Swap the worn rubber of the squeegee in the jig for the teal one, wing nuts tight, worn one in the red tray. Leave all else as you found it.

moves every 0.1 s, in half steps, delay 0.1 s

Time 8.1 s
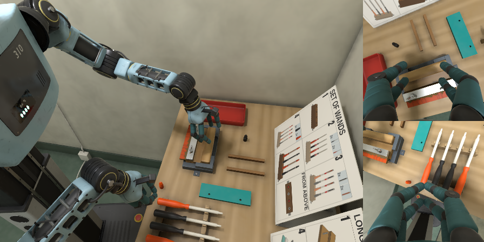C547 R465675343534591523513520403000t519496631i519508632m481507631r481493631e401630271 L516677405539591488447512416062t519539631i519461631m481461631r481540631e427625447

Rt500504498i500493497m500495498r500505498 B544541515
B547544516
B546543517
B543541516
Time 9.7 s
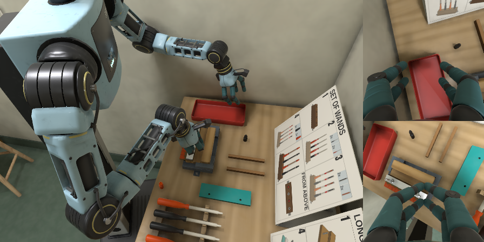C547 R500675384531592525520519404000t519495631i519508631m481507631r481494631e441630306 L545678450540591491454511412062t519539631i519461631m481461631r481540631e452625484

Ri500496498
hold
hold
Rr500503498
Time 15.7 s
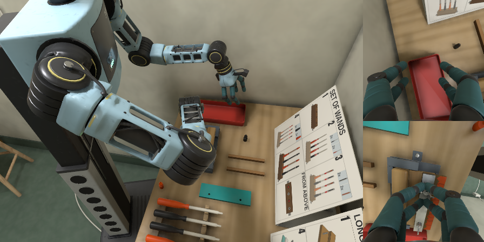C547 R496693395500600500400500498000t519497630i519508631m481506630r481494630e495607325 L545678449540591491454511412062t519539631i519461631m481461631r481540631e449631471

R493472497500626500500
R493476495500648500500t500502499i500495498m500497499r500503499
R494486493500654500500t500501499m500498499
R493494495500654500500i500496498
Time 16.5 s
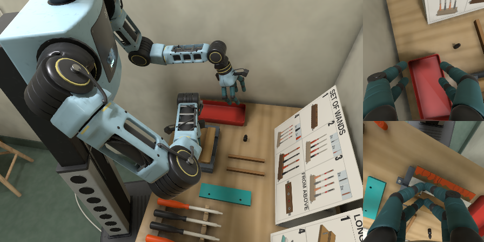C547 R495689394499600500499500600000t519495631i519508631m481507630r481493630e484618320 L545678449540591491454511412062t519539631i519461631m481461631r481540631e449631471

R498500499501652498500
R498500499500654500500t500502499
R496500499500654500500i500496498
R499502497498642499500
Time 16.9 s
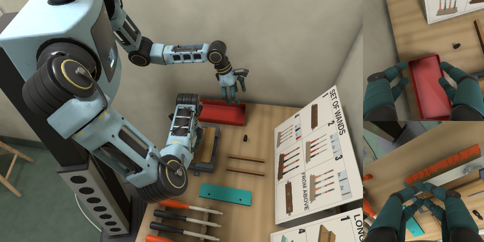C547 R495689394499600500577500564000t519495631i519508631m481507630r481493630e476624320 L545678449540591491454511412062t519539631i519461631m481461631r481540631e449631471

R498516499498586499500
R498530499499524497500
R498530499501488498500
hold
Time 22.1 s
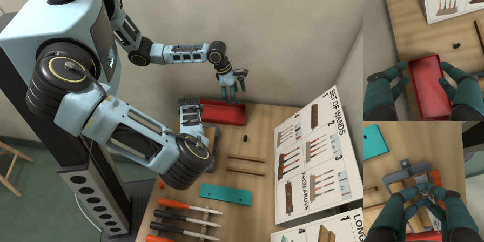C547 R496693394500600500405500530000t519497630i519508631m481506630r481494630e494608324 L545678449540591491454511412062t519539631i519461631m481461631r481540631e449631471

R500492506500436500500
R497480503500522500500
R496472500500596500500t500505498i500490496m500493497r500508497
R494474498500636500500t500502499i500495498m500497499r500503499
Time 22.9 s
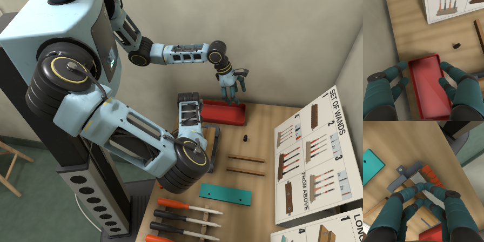C547 R495689394500600500456500590000t519495631i519508631m481506631r481493631e490613321 L545678449540591491454511412062t519539631i519461631m481461631r481540631e448631471

R494500493500654500500i500496498
R495500496498654499500
R496500499498654499500
R496500499500652500500t500502499i500496498
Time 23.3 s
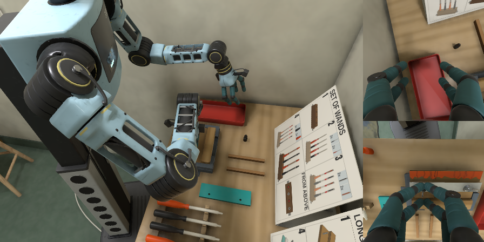C547 R495689394499600500542501591000t519495631i519508631m481506631r481493630e483619320 L545678449540591491454511412062t519539631i519461631m481461631r481540631e449631471

R498500499501652498500e454534501
R498500499501654498500
R498508499499618497500
R498526499499552497500
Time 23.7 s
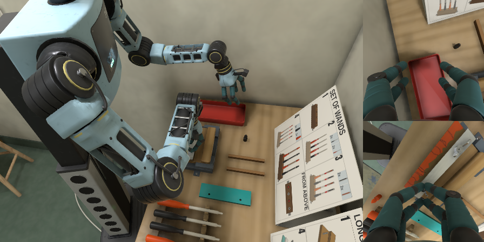C547 R495689394499600500596501528000t519495631i519508631m481506631r481493630e475625321 L545678449540591491454511412062t519539631i519461631m481461631r481540631e449631471

R496532499501500498500
hold
hold
R498502499500496500500t500503498i500494497m500495497r500506497
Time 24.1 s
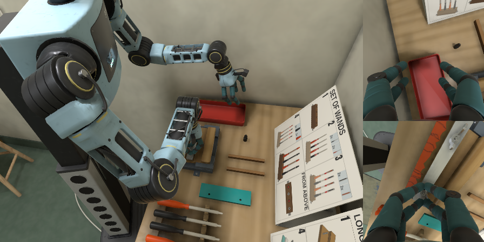C547 R495693394500600500596500527000t519495630i519508631m481506630r481493631e474626321 L545678449540591491454511412062t519539631i519461631m481461631r481540631e449631471

R498502499t500507497i500489495m500490495r500511495
Rt500508497i500487494m500489495r500512495
R498500499500492500500t500504499i500493497m500495498r500506498
R498500499500450500500t500503499i500494498m500496499r500505498
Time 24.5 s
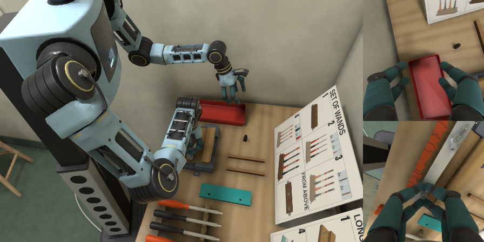C547 R495693394500600500596500529000t519496630i519508631m481506630r481494630e474626321 L545678449540591491454511412062t519539631i519461631m481461631r481540631e449631471

R500500500500402500500i500493498
R500500500500366500500e548466498
R500500500500350500500t500505499i500491497m500494498r500507498
R498500499500346500500t500506498i500490496m500493497r500508497
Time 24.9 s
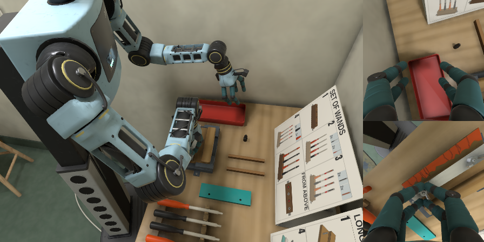C547 R495693394500600500559500581000t519496631i519508631m481505630r481493631e480621321 L545678449540591491454511412062t519539631i519461631m481461631r481540631e449631471

R499500497499346502500i500489495m500492496r500510496
R501500498499346502500t500507496i500487494m500491495r500511494
R503500497499346502500t500508496i500486494m500489495r500512494
R505500498500346500500i500486493r500513494e543458511
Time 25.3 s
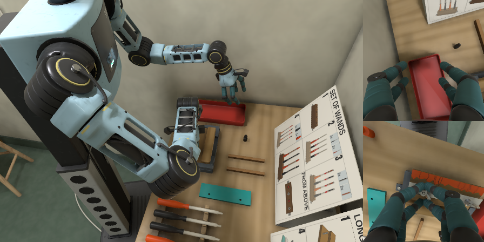C547 R495693394500600500473500596000t519497630i519508631m481505630r481494631e487615321 L545678449540591491454511412062t519539631i519461631m481461631r481540631e448631471

R507500499500346500500
R509498504500346500500r500512494
R508498507500348500500m500488494
R504498510500366500500
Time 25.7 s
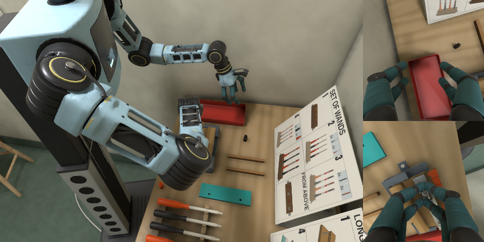C547 R496693394500600500408500540000t519497630i519508631m481506630r481494631e494608324 L545678449540591491454511412062t519539631i519461631m481461631r481540631e449631471

R501496509500398500500
R498486506500478500500
R497476501500560500500t499508496e497502490
R494472498500622500500t499505497i500490495m500492496r500508496
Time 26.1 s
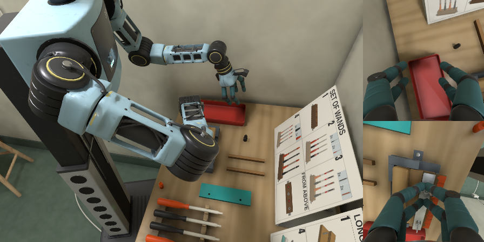C547 R496692395500600500401500514000t519497631i519508631m481506630r481494631e496606325 L545678449540591491454511412062t519539631i519461631m481461631r481540631e449631471

R493478495500646500500t500502499i500495497m500497498r500503498
R493486495500652500500t500501499i500495498m500498499
R494494493500654500500i500495498r500503498
R494498493500654500500i500495498
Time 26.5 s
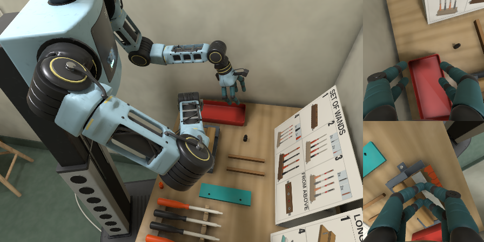C547 R495689395500600500436500577000t519496631i519508631m481506630r481493631e493609322 L545678449540591491454511412062t519539631i519461631m481461631r481540631e448631471

R494500493500654500500
R493500495498654499500e462536493
R496500499498654499500e460534497
R496500499499654497500i500496498
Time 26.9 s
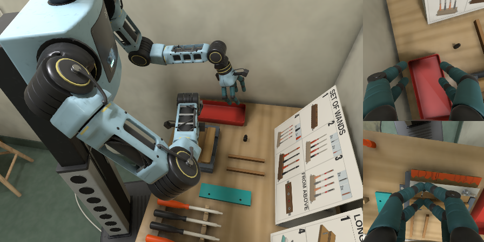C547 R495689394499600500532501595000t519495631i519508631m481506630r481493630e485618320 L545678449540591491454511412062t519539631i519461631m481461631r481540631e449631471

R498500499501652498500t500502499
R498500499501652498500
R498502499501642498500
R498516499501586498500e472522506
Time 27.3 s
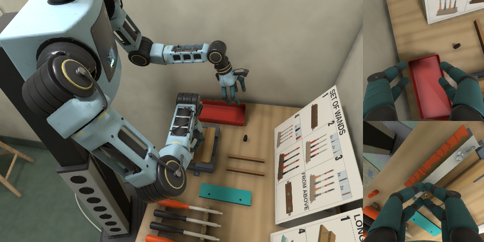C547 R495689394499600500589501546000t519495630i519508631m481506630r481493630e478622320 L545678449540591491454511412062t519539631i519461631m481461631r481540631e449631471

R498530499501516498500e496506505
R498530499500440500500
R498518499500388500500
R498506499500358500500
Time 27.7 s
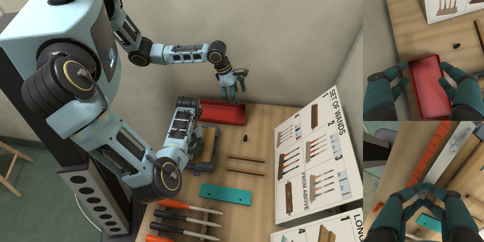C547 R495693394500600500588500548000t519495630i519508631m481506630r481493630e477624321 L545678449540591491454511412062t519539631i519461631m481461631r481540631e449631471

R498502499500348500500t500505498i500491496m500493497r500508497
R498500499500346500500t500508497i500487494m500489495r500512495
R499500497500346500500e548458504
R500498496500346500500i500487494
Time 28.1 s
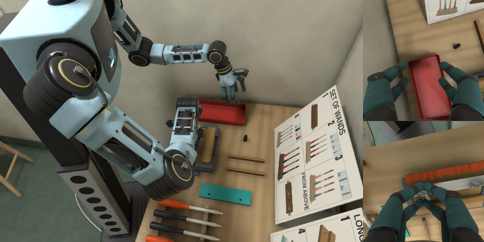C547 R495693394501600500518500598000t519496630i519508631m481505630r481494630e485618321 L545678449540591491454511412062t519539631i519461631m481461631r481540631e449631471

R501498496499346502500m500489495r500512494
R505498498499346502500
R509500499499346502500i500486494
R509498504500346500500t500508497
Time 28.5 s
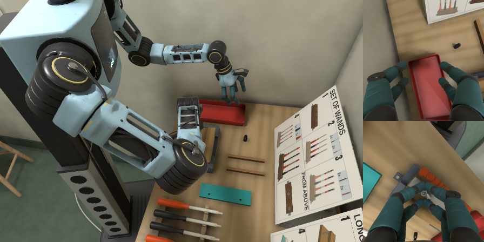C547 R495693394500600500434500575000t519497630i519508631m481505630r481494630e492611322 L545678449540591491454511412062t519539631i519461631m481461631r481540631e448631471

R508498507500348500500
R504498510500366500500e530464527
R501498509500398500500t499507496e525470523
R498486506500480500500
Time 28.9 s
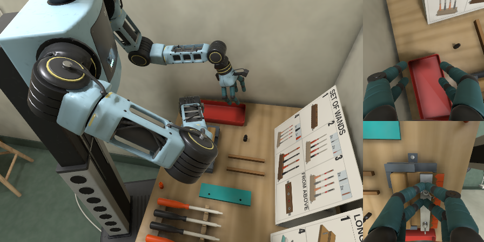C547 R496693395500600500400500506000t519497631i519508631m481505630r481494630e497605326 L545678449540591491454511412062t519539631i519461631m481461631r481540631e449631471

R496476500500562500500
R494472498500622500500t500504498i500490496m500493497r500508497
R493478495500646500500t500501499i500495498m500498499r500503499
R491486494500652500500
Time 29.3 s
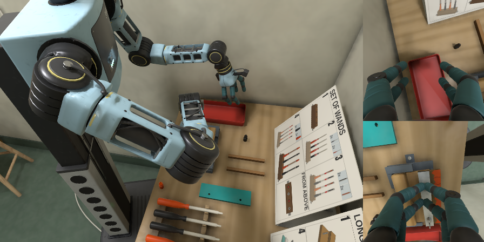C547 R496689395500600500415500553000t519496631i519508631m481506630r481494631e495607323 L545678449540591491454511412062t519539631i519461631m481461631r481540631e448631471

R493494495500652500500
R493498495500654500500
R494500493500654500500e464536488
R495500496499654497500t500502499i500496498
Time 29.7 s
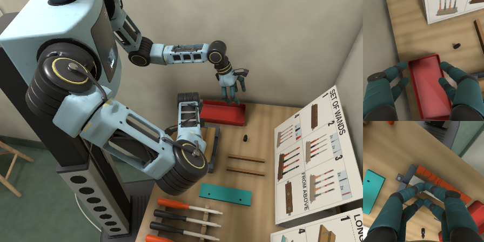C547 R495689394499600500488500599000t519495631i519508631m481507630r481493631e489614320 L545678449540591491454511412062t519539631i519461631m481461631r481540631e449631471

R497500497498652499500
R496500499500654500500
R498500499501654498500
R498500499501654498500
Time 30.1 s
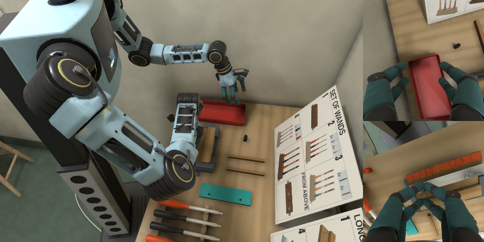C547 R495689394499600500561501579000t519495631i519508631m481507630r481493631e484619320 L545678449540591491454511412062t519539631i519461631m481461631r481540631e449631471

R498502499499642497500e457532505
R496516499500586500500
R498530499501522498500
R498530499501488498500
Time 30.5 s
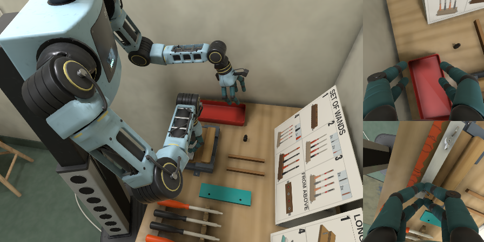C547 R495691394499600500598501522000t519495630i519508631m481507630r481493631e476624321 L545678449540591491454511412062t519539631i519461631m481461631r481540631e449631471

Rt500502499
hold
Rt500505498i500491496m500493497r500508496
Rt500506497i500490495m500491496r500509495
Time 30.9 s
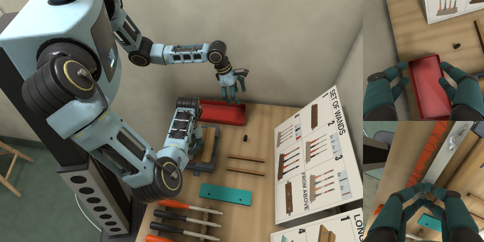C547 R495693394500600500596500528000t519496630i519508631m481506630r481494630e476624321 L545678449540591491454511412062t519539631i519461631m481461631r481540631e449631471

Rt500507497i500488494m500490495r500511495
R498500499500472500500t500503499i500494498m500496498r500504498
R498500499500424500500
R498500499500380500500r500505498
R498500499500356500500t500504499i500493497m500495498r500506498
